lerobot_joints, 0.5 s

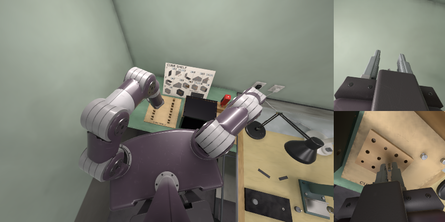R joints 59 85 22 64 0 8 -79, 253 -515 862, 0 -1 -100, 34 -94 1, 14. L joints -37 41 48 82 69 -87 -98, 526 97 1243, 85 52 0, 1 0 -100, 42. Torso joints 993. Base. Camera 2 -15 1846, 41 -7 -91, -18 -98 0
{"right_j1.pos": 59.4, "right_j2.pos": 85.2, "right_j3.pos": 21.9, "right_j4.pos": 64.4, "right_j5.pos": 0.0, "right_j6.pos": 7.9, "right_j7.pos": -79.3, "right_grip.pos": 15, "left_j1.pos": -36.9, "left_j2.pos": 41.2, "left_j3.pos": 47.8, "left_j4.pos": 81.6, "left_j5.pos": 68.6, "left_j6.pos": -86.8, "left_j7.pos": -98.4, "left_grip.pos": 45, "t1.pos": 992.9, "forward.pos": 0.0, "left.pos": 0.0, "turn_left.pos": 0.0}

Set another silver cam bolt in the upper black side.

{"right_j1.pos": 59.3, "right_j2.pos": 87.0, "right_j3.pos": 21.4, "right_j4.pos": 62.8, "right_j5.pos": -0.1, "right_j6.pos": 8.1, "right_j7.pos": -79.2, "right_grip.pos": 0, "left_j1.pos": -36.9, "left_j2.pos": 41.2, "left_j3.pos": 47.8, "left_j4.pos": 81.6, "left_j5.pos": 68.6, "left_j6.pos": -86.8, "left_j7.pos": -98.4, "left_grip.pos": 45, "t1.pos": 992.9, "forward.pos": 0.0, "left.pos": 0.0, "turn_left.pos": 0.0}
